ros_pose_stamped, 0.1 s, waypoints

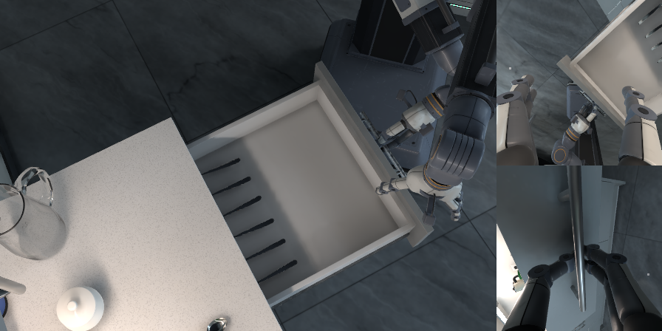R 499 15 799, 60 -59 -53, -37 38 -85, 0, tips 0 -4 143, 12 0 144, -12 1 144. L 688 101 1018, 0 0 -100, 0 -100 0, 126, tips 0 75 145, 12 -74 147, -12 -74 147. Camera 1077 -74 2072, -32 -15 -93, -30 95 -5
right_pose: {position: {x: 0.4987, y: 0.0147, z: 0.7992}, orientation: {x: -0.334, y: 0.809, z: -0.446, w: 0.189}}
right_gripper: {position: 0.0000}
right_thumb: {thumb_x: 0.0000, thumb_y: -0.0039, thumb_z: 0.1431}
right_index: {index_x: 0.0115, index_y: 0.0004, index_z: 0.1439}
right_middle: {middle_x: -0.0115, middle_y: 0.0006, middle_z: 0.1437}
left_pose: {position: {x: 0.6880, y: 0.1009, z: 1.0178}, orientation: {x: -1.000, y: 0.000, z: 0.001, w: 0.000}}
left_gripper: {position: 0.1261}
left_thumb: {thumb_x: 0.0000, thumb_y: 0.0752, thumb_z: 0.1454}
left_index: {index_x: 0.0115, index_y: -0.0741, index_z: 0.1465}
left_middle: {middle_x: -0.0115, middle_y: -0.0741, middle_z: 0.1465}

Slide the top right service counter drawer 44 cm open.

right_pose: {position: {x: 0.4930, y: 0.0204, z: 0.7990}, orientation: {x: -0.334, y: 0.809, z: -0.445, w: 0.189}}
right_gripper: {position: 0.0006}
right_thumb: {thumb_x: 0.0000, thumb_y: 0.0141, thumb_z: 0.1323}
right_index: {index_x: 0.0115, index_y: -0.0108, index_z: 0.1371}
right_middle: {middle_x: -0.0115, middle_y: -0.0110, middle_z: 0.1376}
left_pose: {position: {x: 0.6880, y: 0.1004, z: 1.0178}, orientation: {x: -1.000, y: 0.000, z: 0.001, w: 0.000}}
